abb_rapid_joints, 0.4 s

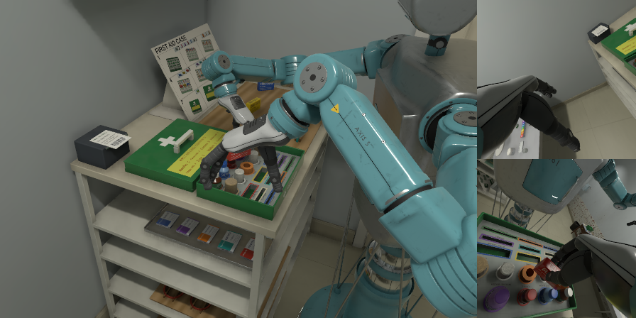R joints 75 20 -58 72 101 -102 -82, 480 -89 127, -1 1 -100, -68 73 2, 15, tips 15 33 125, 22 64 126, 3 63 125. L joints 88 75 -51 127 77 -92 48, 441 321 293, 0 0 -100, -100 0 0, 96, tips 15 12 123, 21 -106 124, 4 -106 125. Torso joints 294. Base. Camera 408 834 680, 7 -83 -55, -99 -11 4
T_ROB_R: MoveAbsJ [75.2,20.2,-57.8,71.8,100.6,-101.6,-81.8], vmax, fine, tool0;
T_ROB_R: g_MoveTo 15.3;
T_ROB_R: Set_thumb [14.7,32.9,125.5];
T_ROB_R: Set_index [22.3,63.8,125.7];
T_ROB_R: Set_middle [3.4,62.7,125.1];
T_ROB_L: MoveAbsJ [88.2,74.5,-51.1,127.1,77.0,-91.6,48.4], vmax, fine, tool0;
T_ROB_L: g_MoveTo 96.0;
T_ROB_L: Set_thumb [15.2,12.0,123.1];
T_ROB_L: Set_index [21.2,-105.7,124.2];
T_ROB_L: Set_middle [4.1,-106.2,125.3];
Set_torso [294.1];
Set_base [0.0,0.0,0.0];

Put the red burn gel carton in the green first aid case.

T_ROB_R: MoveAbsJ [83.3,6.7,-76.2,61.9,108.8,-103.1,-101.6], vmax, fine, tool0;
T_ROB_R: g_MoveTo 0.4;
T_ROB_R: Set_thumb [13.9,44.6,122.3];
T_ROB_R: Set_index [21.9,60.0,124.6];
T_ROB_R: Set_middle [3.8,57.6,122.8];
T_ROB_L: MoveAbsJ [88.2,74.5,-51.1,127.1,77.1,-91.5,48.4], vmax, fine, tool0;
Set_base [-0.2,0.0,0.0];
